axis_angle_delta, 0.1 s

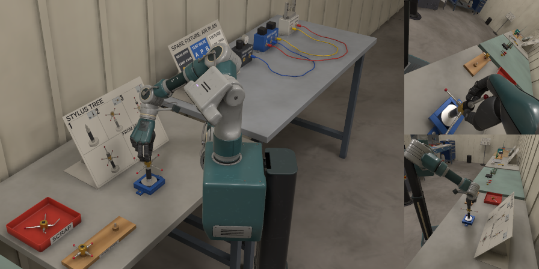R 332 -456 140, -2 1 -100, 27 96 0, 17, tips 15 32 123, 23 63 125, 6 64 124, -10 43 56, -22 42 51. Base. Camera 73 1217 1314, 3 -84 -54, -100 -4 1

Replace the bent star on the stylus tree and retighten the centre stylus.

position: -0.1 0.2 -0.1; rotation: -0.02 0.00 -1.00 31.6; gripper: 0.2; thumb: 0.2 1.1 -0.3; index: 0.0 -0.3 -0.1; middle: 0.0 -0.6 -0.2; ring: 0.0 -0.1 0.0; little: 0.0 0.0 0.0
base: 0.0 0.0 0.0
